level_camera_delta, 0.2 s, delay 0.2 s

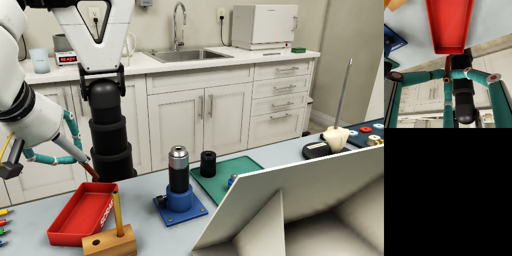R -227 275 485, 4 76 64, -84 -32 44, 5, tips 0 -11 198, 6 4 198, -8 5 198. Base. Camera 432, 0 40 92, 100 0 0

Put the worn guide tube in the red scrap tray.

R496528494509500499511t500519493i478486488m522485489 B500500500
